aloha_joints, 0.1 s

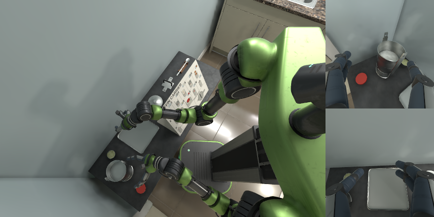R joints -8 4 118 15 -71 113, 613 -169 1011, 57 -29 -77, -46 -89 -1, 72, tips 0 -46 145, 12 43 147, -12 44 147. L joints -32 -17 128 -19 -43 128, 509 103 1009, 80 38 -47, 42 -91 0, 126, tips 0 73 146, 12 -72 147, -12 -72 147. Torso joints 658. Base. Camera 316 123 1937, 6 -38 -92, -100 -5 -4
[-0.562, -0.304, 2.227, -0.333, -0.755, 2.230, 1.00, 0.000, 0.073, 0.146, 0.012, -0.072, 0.147, -0.012, -0.072, 0.147, -0.143, 0.078, 2.067, 0.262, -1.231, 1.967, 0.57, 0.000, -0.046, 0.145, 0.012, 0.043, 0.147, -0.012, 0.044, 0.147, 0.658, 0.000, 0.000, 0.000]

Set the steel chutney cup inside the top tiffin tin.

[-0.436, -0.465, 2.322, -0.155, -0.688, 2.084, 1.00, 0.000, 0.073, 0.146, 0.012, -0.071, 0.147, -0.012, -0.072, 0.147, -0.214, 0.189, 1.858, 0.260, -1.219, 2.089, 0.55, 0.000, -0.041, 0.145, 0.012, 0.042, 0.146, -0.012, 0.041, 0.147, 0.658, 0.000, 0.000, 0.000]
